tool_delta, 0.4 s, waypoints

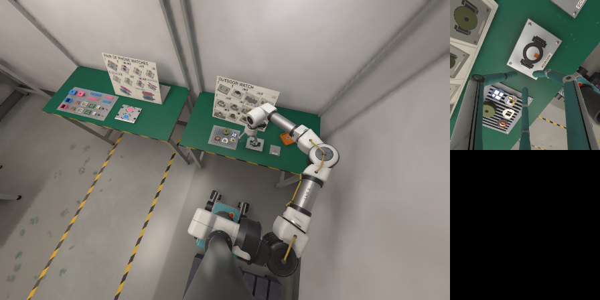R 154 956 440, 0 100 0, -27 0 -96, 41, tips 0 -27 199, 23 13 200, -23 14 199. Camera 1764, 0 93 36, 100 0 0

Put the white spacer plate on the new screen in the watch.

R357525505500500500499t500500500i499500500m500500500
